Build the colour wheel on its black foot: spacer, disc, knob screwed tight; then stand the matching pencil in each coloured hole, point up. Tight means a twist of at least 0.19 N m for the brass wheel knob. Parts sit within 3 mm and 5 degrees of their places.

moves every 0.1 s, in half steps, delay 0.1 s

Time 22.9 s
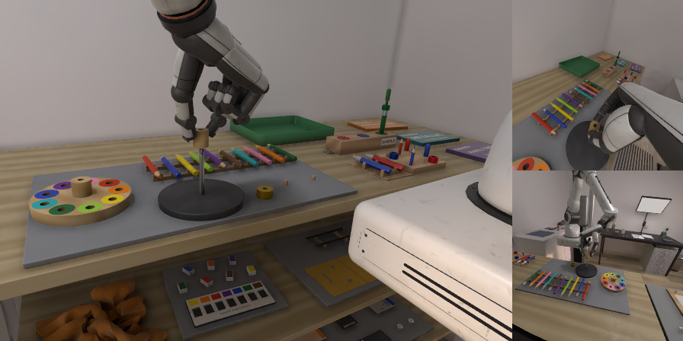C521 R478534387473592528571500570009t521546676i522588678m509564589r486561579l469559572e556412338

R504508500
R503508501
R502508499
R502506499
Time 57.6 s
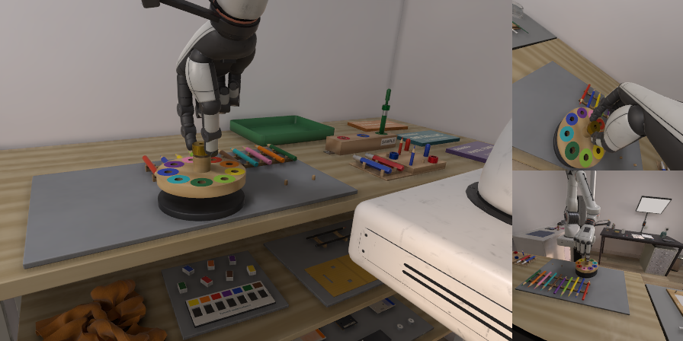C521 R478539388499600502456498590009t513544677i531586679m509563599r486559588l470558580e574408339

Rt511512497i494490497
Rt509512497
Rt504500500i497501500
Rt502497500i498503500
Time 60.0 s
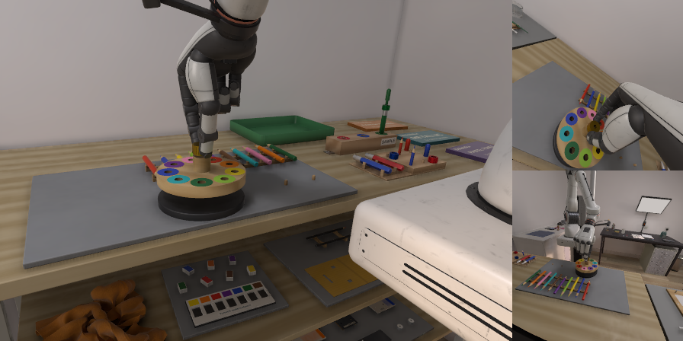C521 R478539388499600502456498590012t522543677i522588679m509563599r486559589l470558580e574408339

Rt500497499i500504499
Rt492499500i508502500
Rt484503500i515497500
Rt481508500i517492500
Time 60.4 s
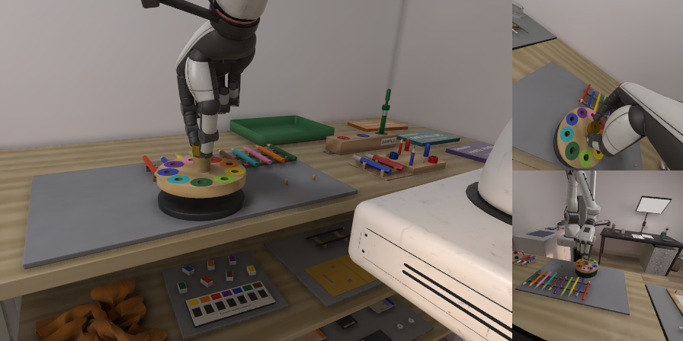C521 R478539388499600502456498590016t515540677i530591679m509563599r486559589l470558580e573408339

Rt487509500i511491500
Rt497510499i503491499
Rt506511499i497490498
Rt509512498i494489497
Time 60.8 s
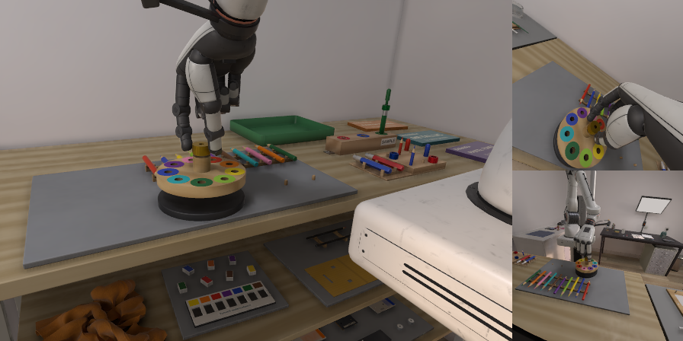C521 R478539388499600502456498590001t504549676i540581678m509563599r486559589l470558580e573408339

Rt510508499i495492498
Rt510507499i494493498
Rt511507499i494493497
Rt512507498i493493497
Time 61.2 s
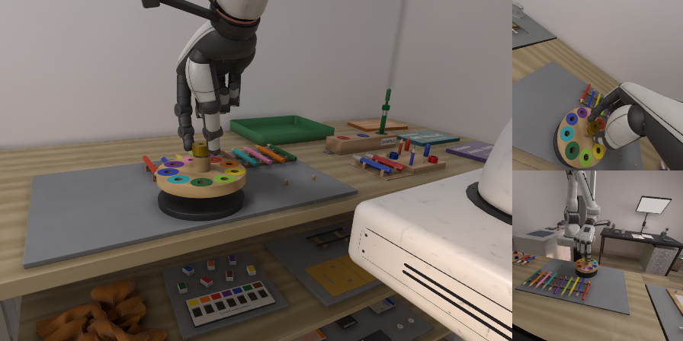C521 R478539388499600502456498590004t507547677i536582679m509563599r486559589l470558580e574408339

Rt513508498i492493497
Rt514509497i492492497
Rt513511497i493491497
Rt511512496i494490496
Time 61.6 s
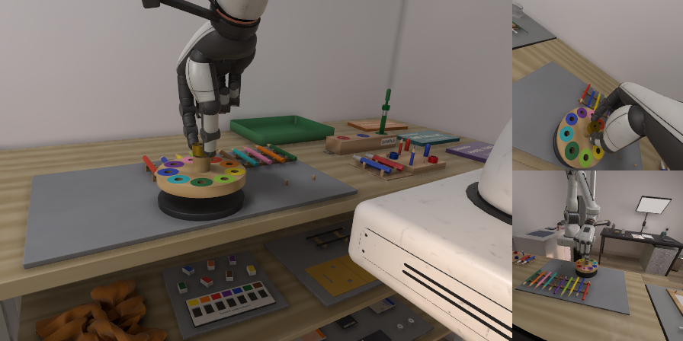C521 R478539388499600502456498590010t518543677i526587680m509563599r486559589l470558580e573408339

Rt509513497i497489497
Rt504500500i498501500
Rt502496500i499504500
Rt501496499i499505499
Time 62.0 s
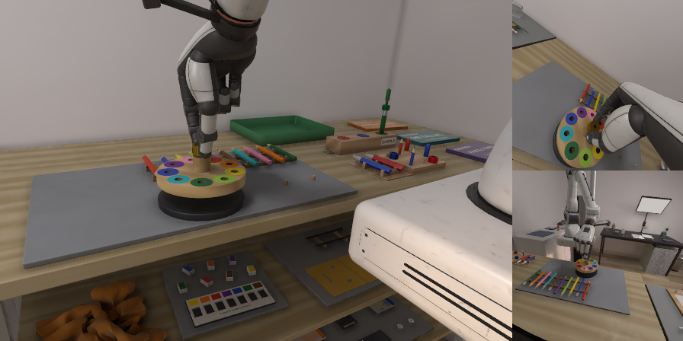C521 R478539388499600502456498590012t523543677i522589680m510563599r486559589l470558580e573408339

R500500500t495497499i504503499
Rt486501500i512500500
Rt481506500i517494500
Rt484509500i516491500
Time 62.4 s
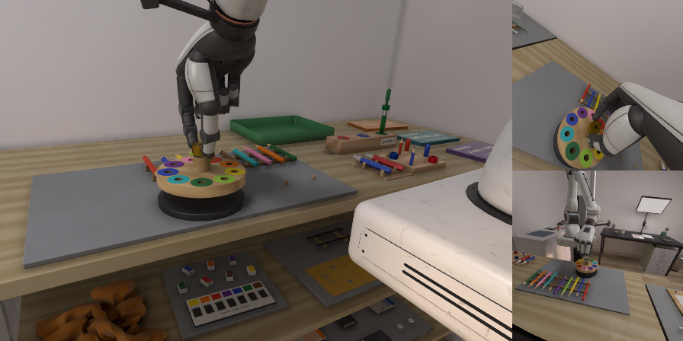C521 R478540388499600502456498590016t514540677i531591679m509563599r486559588l470558580e573408339

Rt494510500i507491500
Rt503511500i498490499
Rt508512499i493489498
Rt510508499
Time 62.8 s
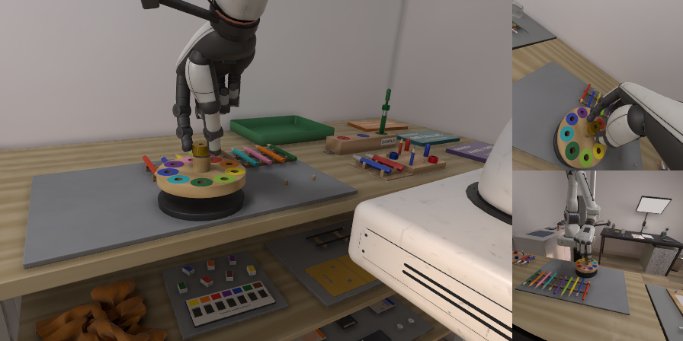C521 R478539388499600502456498590000t505551677i539579679m509563599r486559589l470558580e573408339

Rt510507499
Rt510506498i495494497
Rt512507498i494494497
Rt513507498i493494497
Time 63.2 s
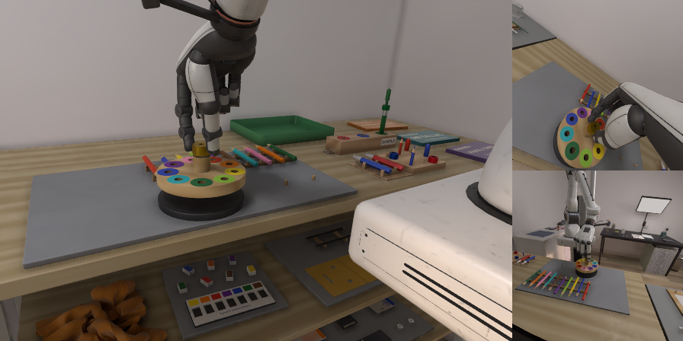C521 R478540388499600502456498590003t507548677i536581679m509563599r486559589l470558580e573408339

Rt514508498i492494497
Rt514509497i492492497
Rt513511496i493491496
Rt512512496
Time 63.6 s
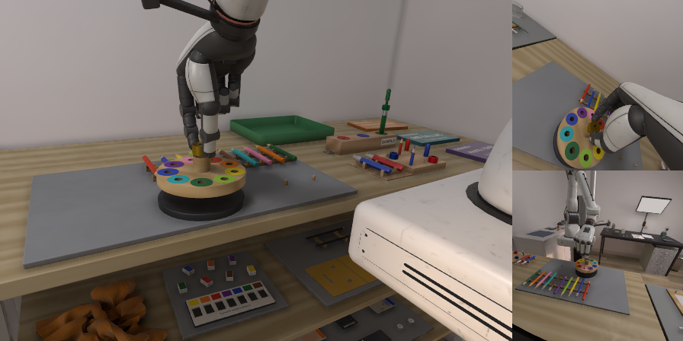C521 R478540388499600502456498590011t517543677i526587680m509563599r486559589l470558580e573408339

Rt507501500i497500500
Rt504499500i498502500
Rt503497500i499504500
Rt498498499i502503499
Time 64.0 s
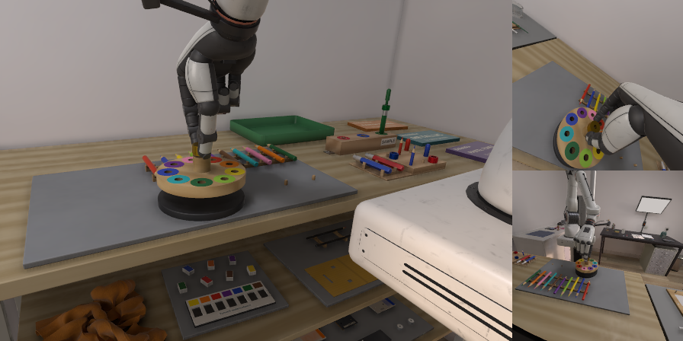C521 R478539388499600502456498590014t524541677i522590679m510563599r486559589l470558580e573408339

Rt489500500i509501500
Rt482504500i516496500
Rt482508500i517492500
Rt489509499i510491499
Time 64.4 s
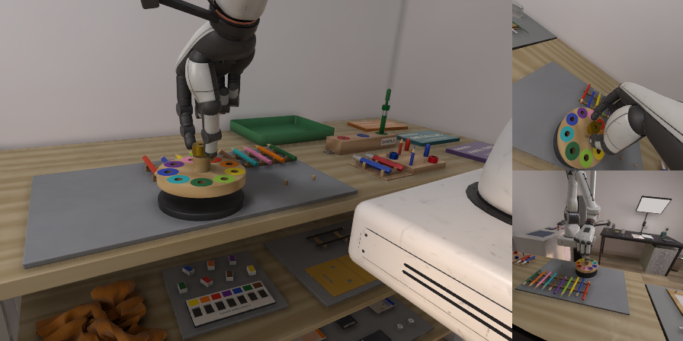C521 R478539388499600502456498590013t510542677i535589679m509563599r486559589l470558580e573408339

Rt499510499i501491499
Rt507511499i495489498
Rt509512499i493489498
Rt510508499i495493498
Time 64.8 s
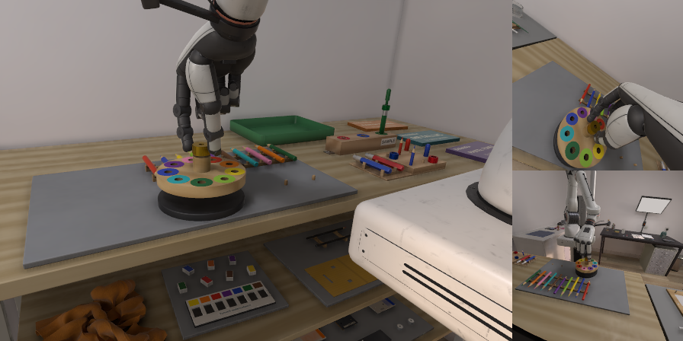C521 R478540388499600502456498590001t505549677i539580679m509563599r486559589l470558580e573408339

Rt511508499i495494498
Rt512508498i495494497
Rt512508498i493494497
Rt513509497i492493496
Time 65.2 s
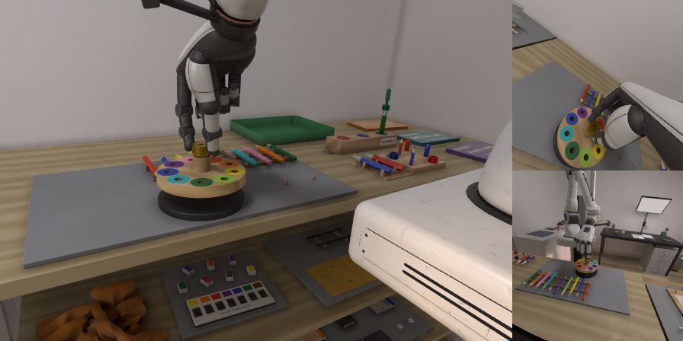C521 R478539388499600502456498590005t509547677i536583679m509563599r486559589l470558580e573408339

Rt514510497i492492497
Rt513511497i493491497
Rt511512497i495490497
hold
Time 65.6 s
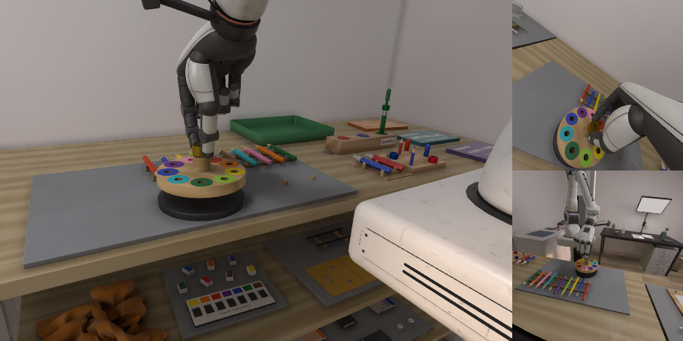C521 R478540388499600502456498590010t520544677i525587679m509563599r486559589l470558580e573408339

Rt503499499i498502500
Rt502496499i498505500
Rt501496499i500505500
Rt494498500i506503500
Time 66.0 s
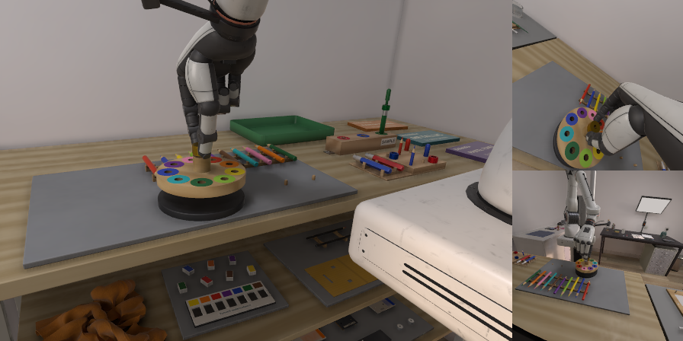C521 R478539388499600502456498590016t524540676i521591679m510563599r486559589l470558580e573408339

Rt485502500i514498500
Rt481507500i517493500
Rt486510500i513491500
Rt495510500i504491499
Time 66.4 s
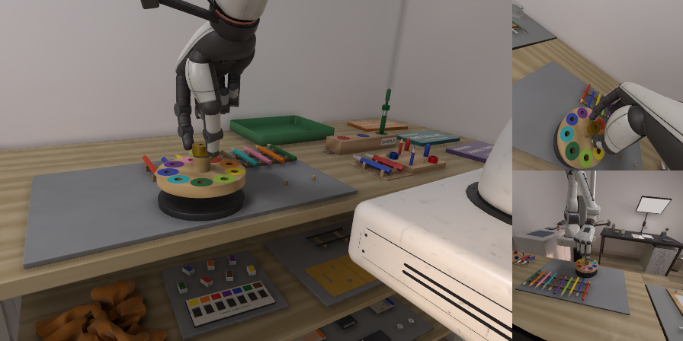C521 R478539388499600502456498590010t506544677i538587679m509563599r486559589l470558580e573408339

Rt504511499i497490498
Rt508511499i494489497
Rt510508499i495493498
Rt510507499
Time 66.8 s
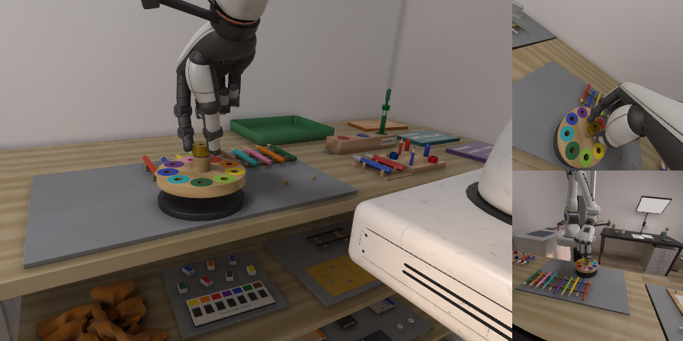C521 R478540388499600502456498590000t505551677i538580679m509563599r486559589l470558580e573408339

Rt511506499i495494498
Rt512507498i494494497
Rt513507498i492494497
R502500499t514508497i492493497
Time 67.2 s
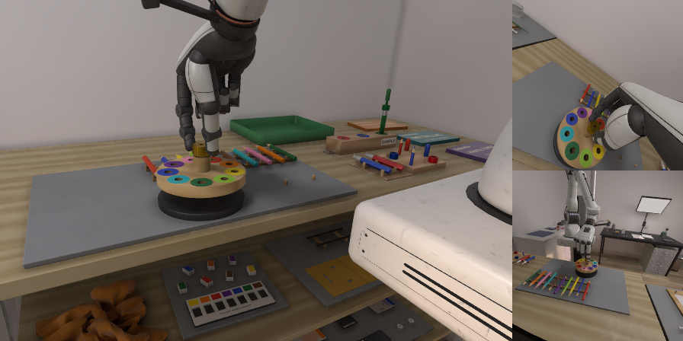C521 R478540388499600502456498590006t510546677i533584679m509563599r486559589l470558580e573408339

Rt514510497i492492497
Rt513511497i494490497
Rt511512497
Rt506501499i497500499
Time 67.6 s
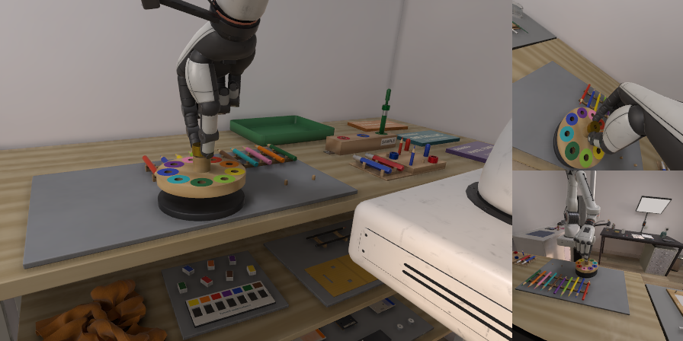C521 R478540388499600502456498590012t520543677i523588680m509563599r486559589l470558580e573408339

Rt504498499i499503499
Rt502497499i499504499
Rt497498500i503502500
Rt488500500i511500500
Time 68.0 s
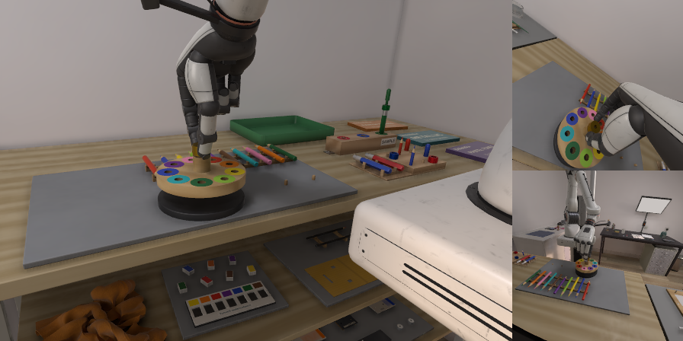C521 R478540388499600502456498590016t524540676i522592679m510563599r486559589l470558580e573408339

Rt482505500i517495500
Rt483509500i516492500
Rt491509500i508491500
Rt501510500i499490499
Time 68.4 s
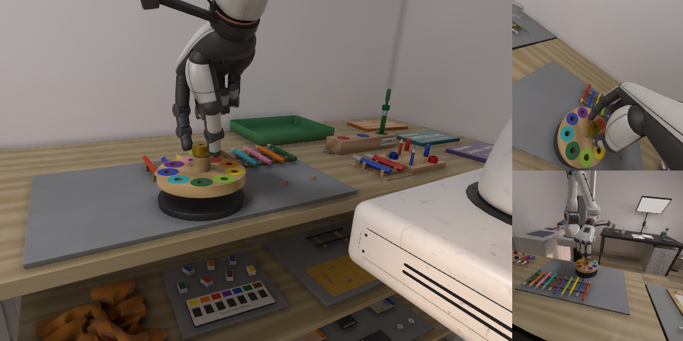C521 R478540388499600502456498590007t504546677i541586679m509563599r486559589l470558580e573408339

Rt507511499i494488498
Rt509512498i494489497
R501500502t510508499i495493498
Rt511507499i495494497
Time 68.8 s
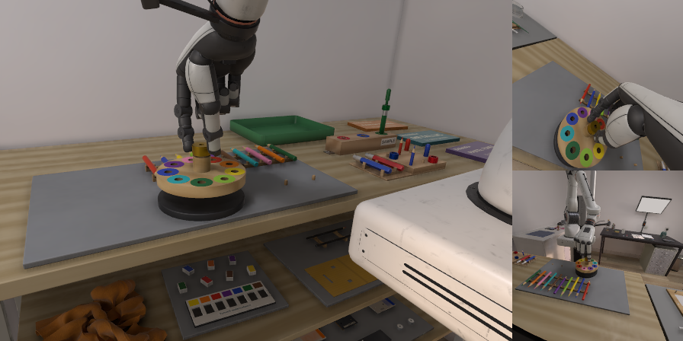C521 R478540387499600502456498590000t505550677i538580679m509563599r486559589l470558580e573408339

Rt512507498i494494497
Rt513508498i493494497
Rt513509497i492493497
Rt513510497i492492497
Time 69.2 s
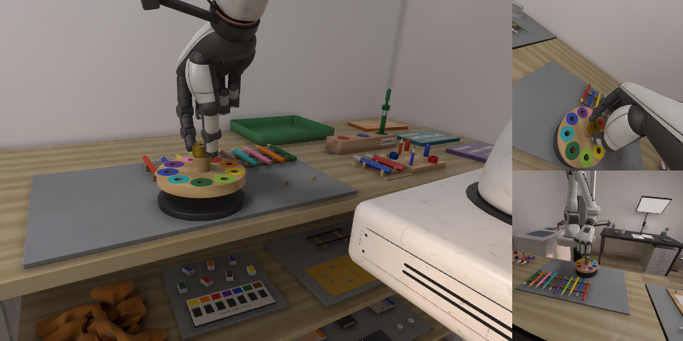C521 R478540388499600502456498590008t513545677i531585679m509563599r486559589l470558580e573408339

Rt512511496i493491496
Rt511512496
Ri498489497
Rt503498500i498503500
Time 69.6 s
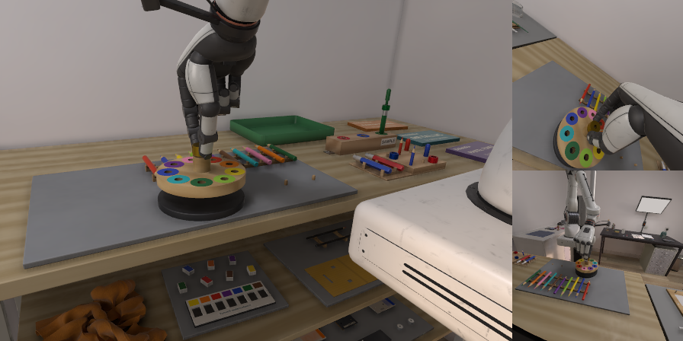C521 R478540388499600502456498590010t523544677i522587679m509563599r486559589l470558580e573408339

Rt502496500i499505500
Rt499496500i501505500
Rt492498500i508502500
Rt484503500i515497500
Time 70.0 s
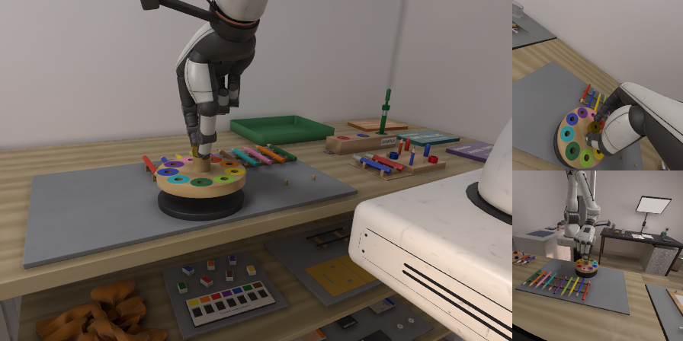C521 R478540388499600502456498590017t522539677i524592679m510563599r486559589l470558580e573408339

Rt481508500i517492500
Rt487510500i511491500
Rt497510499i503491499
Rt506511499i496490498
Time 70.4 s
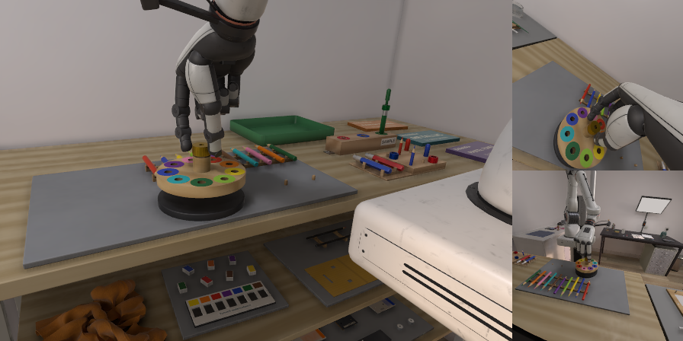C521 R478540388499600502456498590004t503548677i541584679m509563599r486559589l470558580e573408339

Rt509511498i494489497
Rt510507499i495493498
Ri495494498
Rt511506499i494494498
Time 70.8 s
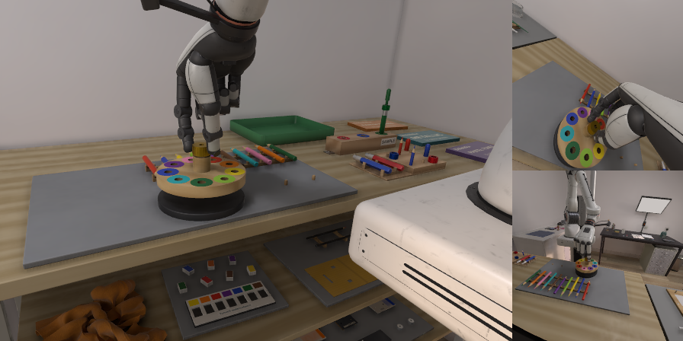C521 R478540388499600502456498590001t506550676i538580679m509563599r486559589l470558580e573408339

Rt512507498i493494497
Rt514508498i493494497
Rt514509497i492493496
Rt514510497i493491497
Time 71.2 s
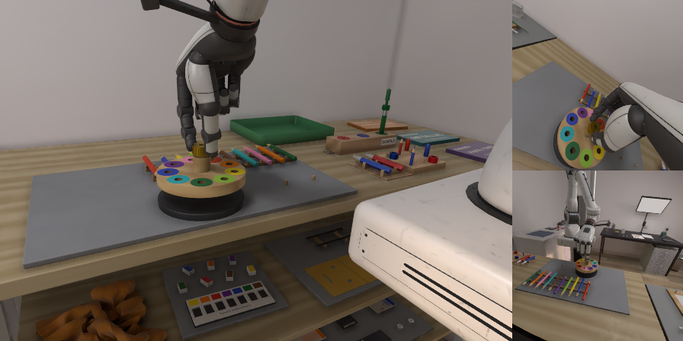C521 R478540388499600502456498590008t512545677i531585679m509563599r486559589l470558580e573408339

Rt513512497i494490497
hold
Rt505501499i498500499
Rt502497499i499503500
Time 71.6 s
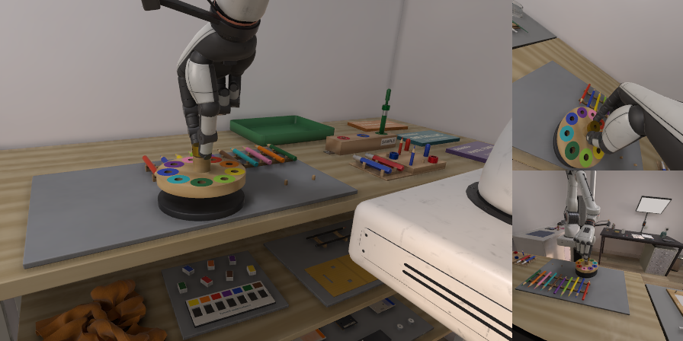C521 R478540388499600502456498590012t523543677i522588679m509563599r486559589l470558580e573408339

Rt501497499i499504500
Rt495498500i504503500
Rt486502500i512499500
Rt481506500i517494500
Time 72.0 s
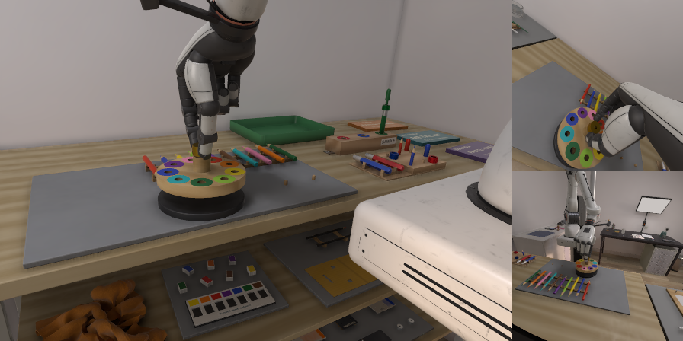C521 R478540388499600502456498590017t521539677i525592679m510563599r486559589l470558580e573408339

Rt484509500i515492500
Rt494509500i507491499
Rt503511499i498490498
Rt509512498i494488497
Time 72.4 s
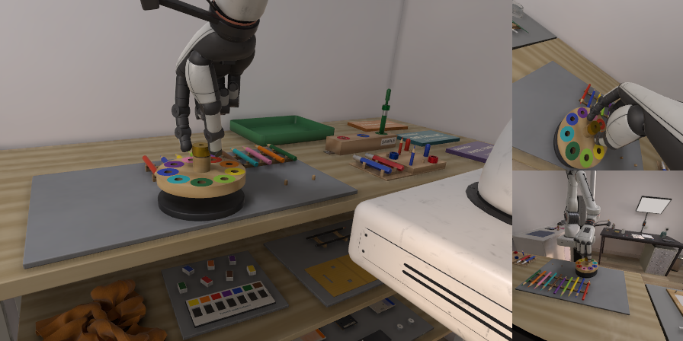C521 R478540388499600502456498590003t503548677i541582679m509563599r486559589l470558580e573408339

Rt510509499i494492498
Rt510507499
Rt511507499i495494498
Rt511507498i494494497
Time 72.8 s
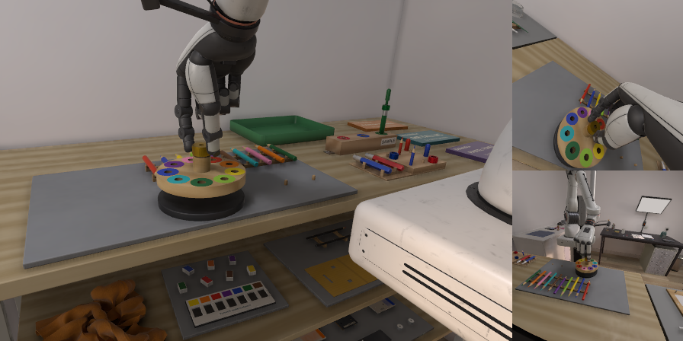C521 R478540388499600502456498590002t507549677i537581679m509563599r486559589l470558580e573408339

Rt512508498i493494497
Rt513509497i492494497
Rt513510497i492492497
Rt512511497i493491497
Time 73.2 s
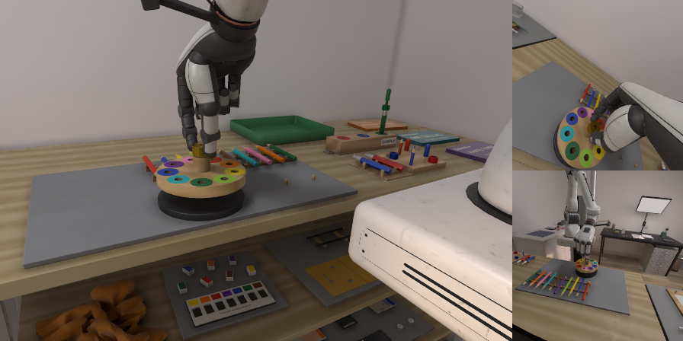C521 R478540388499600502456498590009t515544677i529586679m509563599r486559589l470558580e573408339

Rt510512497
Rt505501499i497501500
Rt504498499i499503500
Rt503496499i499505500
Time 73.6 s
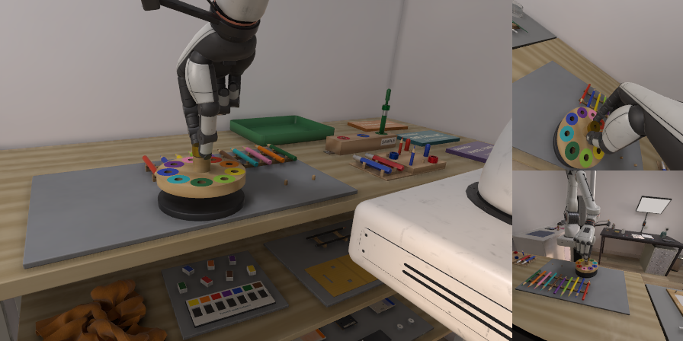C521 R478540388499600502456498590012t523542677i522588679m510563599r486559589l470558580e573408339

R502500499t498497500i502504500
Rt489499500i509501500
Rt482504500i516496500
Rt482509500i517492500
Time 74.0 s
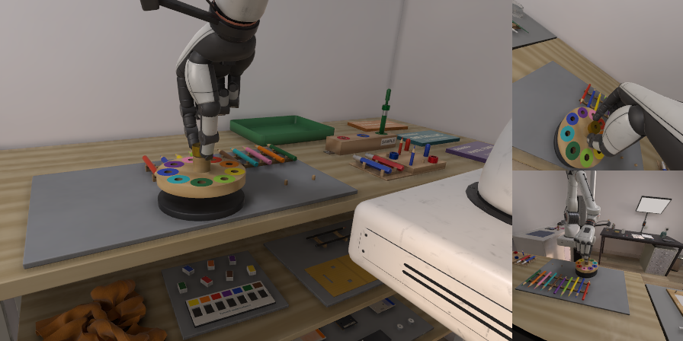C521 R478540388499600502456498590017t517539677i528592679m509563599r486559589l470558580e573408339

Rt490510500i510491499
Rt499510499i501491498
Rt507511499i495489498
Rt509511499i494489498
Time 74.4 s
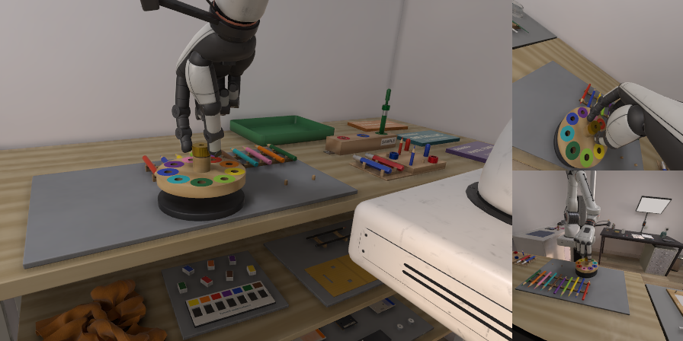C521 R478540388499600502456498590001t504550676i540581678m509563599r486559589l470558580e573408339

Rt510507499i495493498
Rt510507499i495493497
Rt511506499i494494497
Rt513507498i493494497
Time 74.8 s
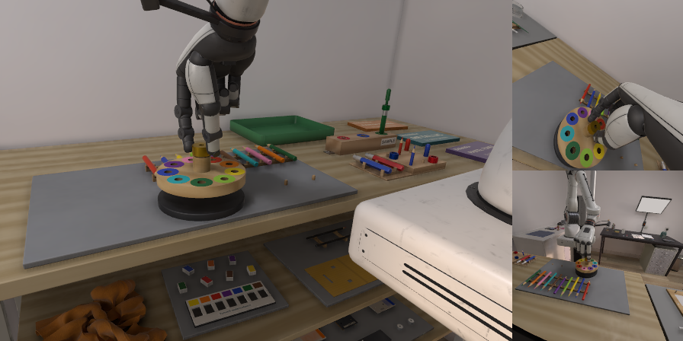C521 R478540388499600502456498590002t506549677i537581679m509563599r486559589l470558580e573408339

Rt514507498i492493497
Rt515509497i492492497
Rt514511497i493490497
Rt512512496i494489496
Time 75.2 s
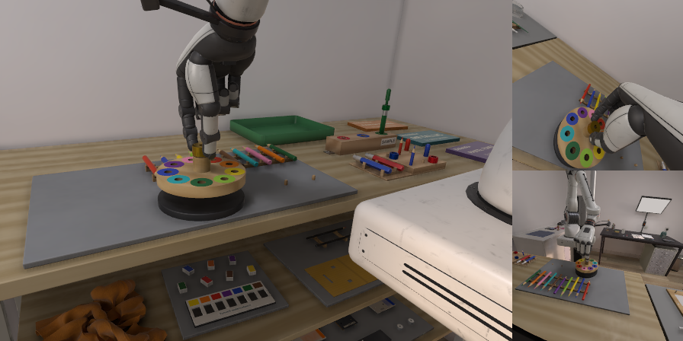C521 R478540388499600502456498590011t519543677i526588680m509563599r486559589l470558580e573408339

hold
Rt503499499i498501499
Rt501496500i500504500
Rt500496500i500504500
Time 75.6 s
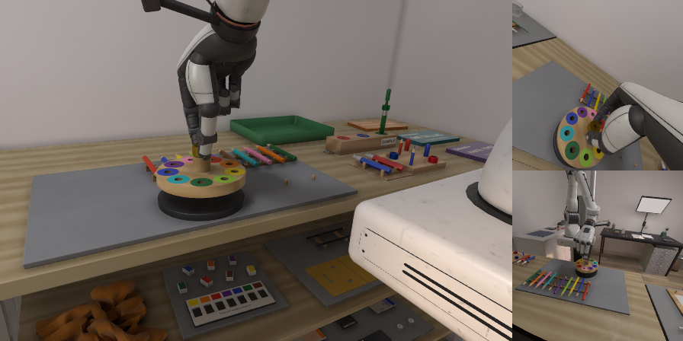C521 R478540388499600502456498590013t524542677i521589679m510563599r486559589l470558580e573408339

Rt493498500i506502500
Rt485502500i514498500
Rt481507500i517494500
Rt486510500i513491500
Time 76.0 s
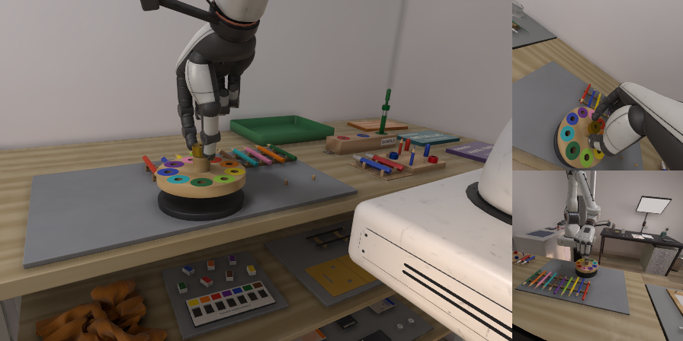C521 R478540388499600502456498590015t513541677i533590679m509563599r486559589l470558580e573408339

Rt495510499i504491499
Rt504511499i497490498
Rt509511499i494489498
Rt510508500i495493499
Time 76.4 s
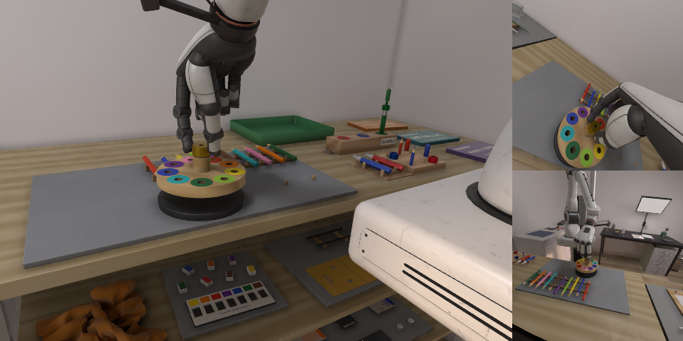C521 R478540388499600502456498590000t505550677i539580678m509563599r486559589l470558580e573408339

Rt510507499i496494498
Rt511507498i495494497
Rt511507498i494494497
Rt512507498i492494497
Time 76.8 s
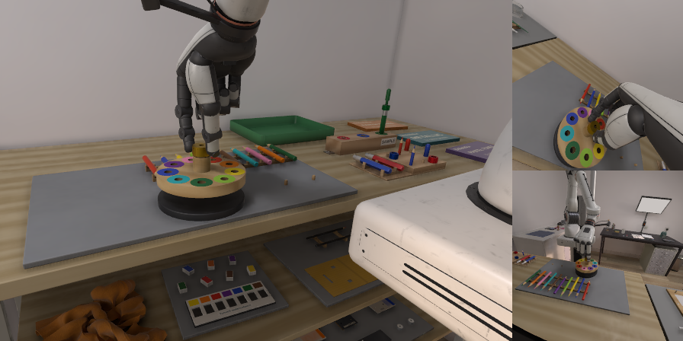C521 R478540388499600502456498590003t508548677i536582679m509563599r486559589l470558580e573408339

Rt513508497i492493496
Rt513509497i492492497
Rt513511497i494490497
hold
